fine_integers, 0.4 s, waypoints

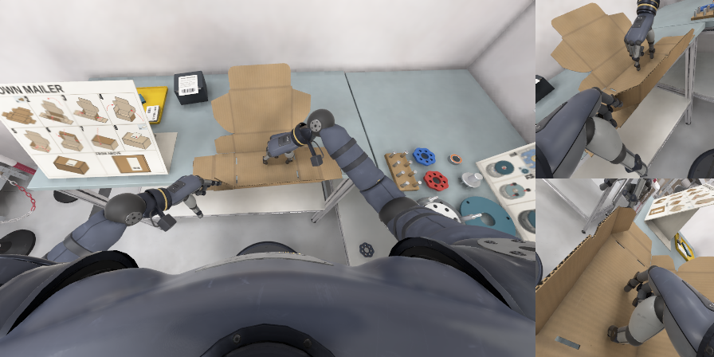R 458 -50 868, 8 3 -100, -2 100 3, 42, tips 16 8 124, 15 86 125, 6 43 75, -10 40 66, -21 39 60. L 319 173 893, -1 -35 -94, -86 48 -17, 71, tips 15 13 123, 15 -102 125, 6 -44 74, -10 -40 66, -22 -39 59. Base. Head -2 64. Camera 107 -2 1449, 44 -2 -90, -4 -100 0
45820,-4982,86806,-280,30602,496,4153,1557,811,12390,1525,8598,12536,632,4330,7451,-1023,3988,6637,-2121,3907,5965,31947,17256,89274,14522,-25419,4498,7056,1531,1273,12286,1519,-10215,12489,614,-4351,7448,-991,-4000,6635,-2162,-3907,5944,0,0,0,-417,11182

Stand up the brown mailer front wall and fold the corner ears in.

45686,-5035,84943,-317,30749,1076,2676,1942,1692,12528,1521,8595,12533,634,4329,7441,-1031,3994,6638,-2156,3896,6024,34849,11810,89498,14527,-25424,4481,7238,1615,1207,12316,1508,-10833,12280,594,-4380,7478,-1032,-4010,6684,-2138,-3909,5929,7,4,2,-417,11182
